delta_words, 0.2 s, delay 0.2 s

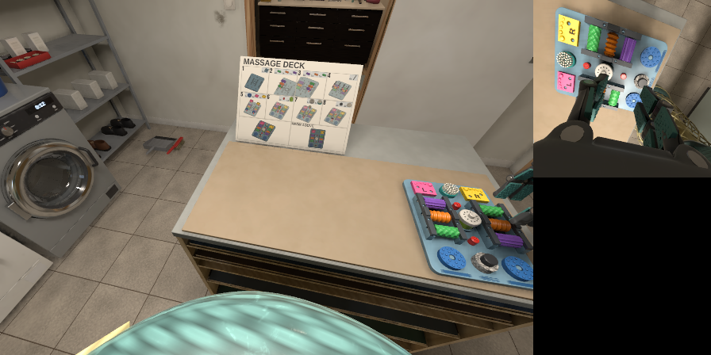R 514 364 266, 1 100 1, -19 1 -98, 55. Camera 540, 0 73 69, 100 0 0

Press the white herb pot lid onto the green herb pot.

R left 4 up 9 near 18 tipaway 0
